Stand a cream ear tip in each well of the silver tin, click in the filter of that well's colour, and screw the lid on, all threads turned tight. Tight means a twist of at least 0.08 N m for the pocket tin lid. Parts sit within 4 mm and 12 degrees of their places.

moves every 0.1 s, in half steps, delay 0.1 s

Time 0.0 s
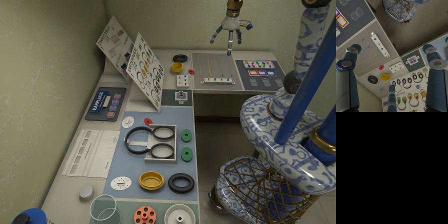C543 R578634519500600499410500456142t500418647i571541647m429541647e628555456

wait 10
R500494500
R500482500e500482500
R500464500e500464500
R500452500e500454500
R500448500e502456499
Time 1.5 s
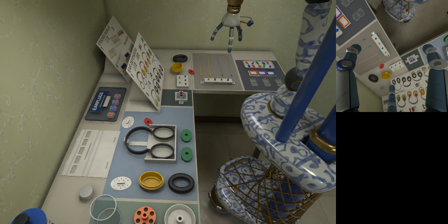C543 R578628519500600500410500456142t500418647i571541647m429541647e628551456

R500452500e500458500
R500458500e500458500
R500460500e500458500
R500468500e498458501
R500482500e498470501
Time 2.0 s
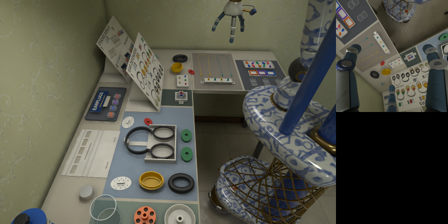C543 R578616519500600500410500456142t500418647i571541647m429541647e628540456

hold
hold
hold
hold
hold
B500502500
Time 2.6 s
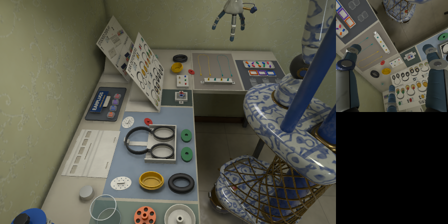C543 R578615519500600499410500456142t500418647i571541647m429541647e628536456

B499508500
B499514500
B498521500
B497527500
B497532500
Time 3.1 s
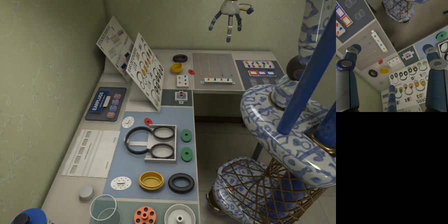C543 R572615515500600499410500456142t500418647i571541647m429541647e623536453

B497536500
B496541500
B495545500
B495547500
B496548500
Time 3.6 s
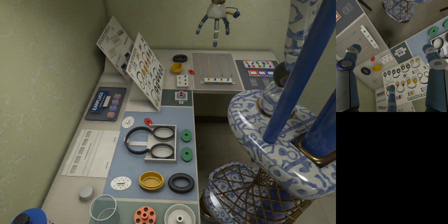C543 R554615504500600500410500456142t500418647i571541647m429541647e606536443

R501500502 B496549500
B495549501
B495549501
B495547500
B496544500
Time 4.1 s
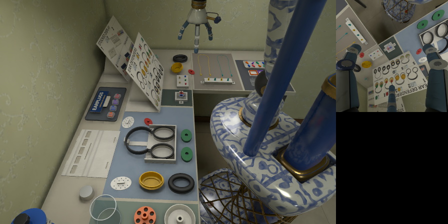C543 R531615490500600500410500456142t500418647i571541647m429541647e584536429

B496540500
B497536500
B497531500
B498526500
B498520500
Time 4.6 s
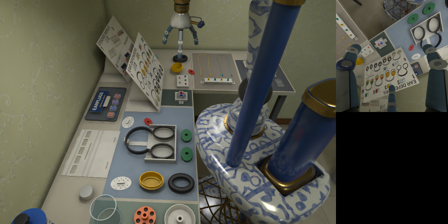C543 R514615480500600500410500456142t500418647i571541647m429541647e566536419

B499513500
B499507500
hold
hold
R501500502
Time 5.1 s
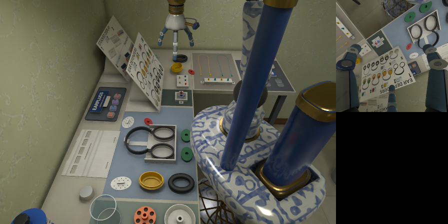C543 R510615478500600500410500456142t500418647i571541647m429541647e560536415

R502506511500496500500t500506500i495497500m505497500
R503516524500492500500t500512500i490494500m510494500
R506528543500490500500t500511500i490494500m510494500
R508536557502490499500t500509499i491495499m509495499
R510544569502490499500t500506500i491495500m509495500
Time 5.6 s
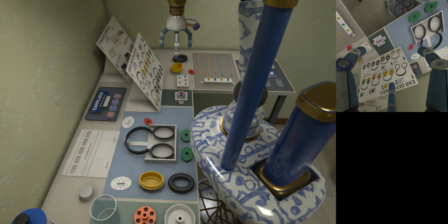C543 R512619484500600499413500451123t500430647i560535647m440535647e557537418

R511550576501488502500t500505500i490495500m510495500
R512556577501488502500t500506500i490494500m510494500
R510556579501490502500t500507500i490494500m510494500
R511556576502490499500t500508500i490494500m510494500
R511558576502490499500t500508500i490494498m510494498
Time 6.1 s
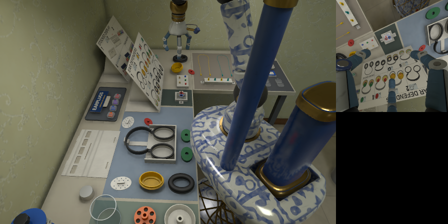C543 R514633504500600499418500443094t500440647i546526647m454526647e547543432

R511560573501490502500t500508500i490494494m510494494
R509560571501490502500t500508500i490494490m510494490
R509562571503490500500t500508500i489494488m511494488
R508566570503490500500t500511495i490494492m510494492
R510568566501490502500t500512491i490494496m510494496
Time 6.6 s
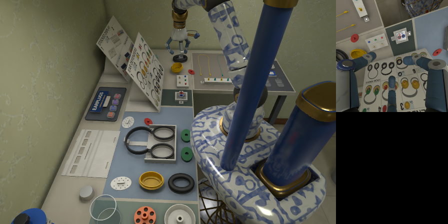C543 R517648521501600499423500436063t500452647i530517637m470517637e541555449

R510568563501490502500t500511489i491495499m509495499
R509572562503490500500t500512490i495497499m505497499
R506576559503490500500t500510494i495497499m505497499e491566553
R506578553501490502500t500508498i496498500m504498500e493570549
R505582549501490502500t500505500
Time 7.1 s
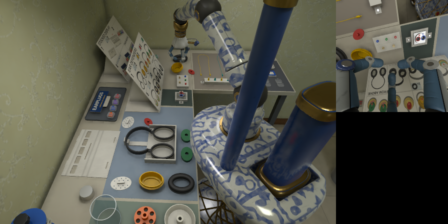C543 R520669539501600499430500428030t500472633i518511633m482511633e539572466

R506584540503490500500t500504500i498499500m502499500
R503586534503490500500t500506500
R501578523501490502500t500502499i498499499m502499499
R502566514501490502500t500503498i495497497m505497497
R501544507t500501500i500499500m500499500
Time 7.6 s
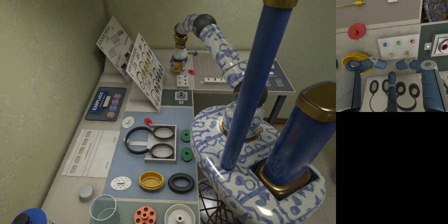C543 R522691548500600499437499422021t500479632i515509632m485509632e539590477

R498528501t500502499i498499499m502499499
R498514501t500501501i502501501m498501501
R500504500t500502501
Ri502501501m498501501
hold
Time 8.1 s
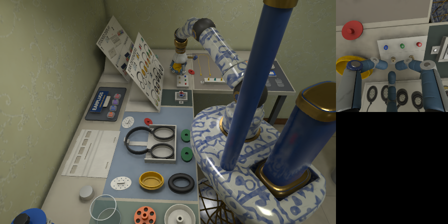C543 R522696549500600500439500421019t500481633i515508632m485508632e539595478

R500502497
R502512496
R500524494
R502526496
R502522499
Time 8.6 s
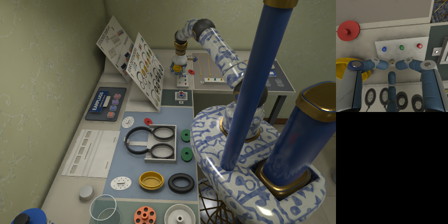C543 R522699548500600500439500421019t500482633i515509632m485509632e539596479

R500518500
R500518500
R500516500
R500512500
hold
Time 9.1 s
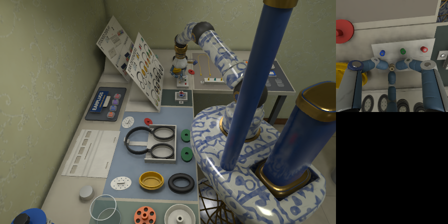C543 R522704548500600500439500421019t500482633i515509632m485509632e539599480

hold
Rt500503500i498499500m502499500
Rt500505500i496498500m504498500
Rt500505500i496498500m504498500
Rt500505500i496498500m504498500
Rt500505500i496498500m504498500
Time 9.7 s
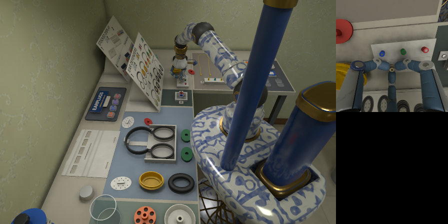C543 R522705547500600500439500421012t500487633i512507632m488507632e539600480

Rt500505500i496498500m504498500
Rt500501499i499500500m501500500
Rt500502497i497498497m503498497
Rt500503497i495497496m505497496
hold
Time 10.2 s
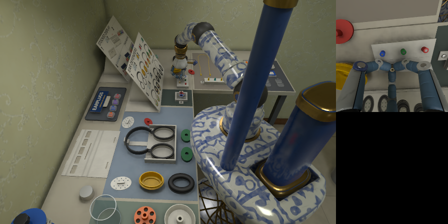C543 R522705548500600500439500421007t500489633i510506633m490506633e539600480

hold
R500494500
R500486500
R500480500
R502478499
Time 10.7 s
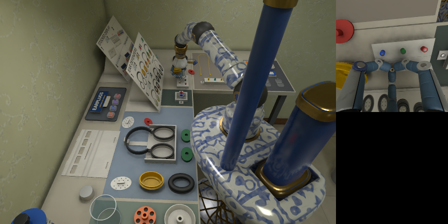C543 R522703548500600500439500421007t500489633i510506633m490506633e539599479

R502476499
R500474497
R500472484
R501474465
R501478443e484438466
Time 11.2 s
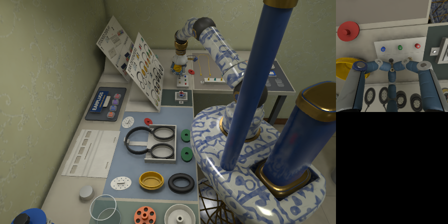C543 R522697546500600500438500421007t500489633i510506633m490506633e539593478

R502484426499498498500e483434459
R503486418
R503490412499500498500
R502502411
R501516414
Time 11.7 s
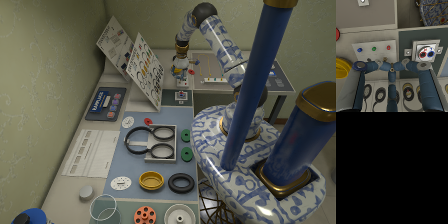C543 R522693527501600500439501421007t500489633i510506633m490506633e536576467

R502516426
R501506441
R501504459
R500506473
R501504489
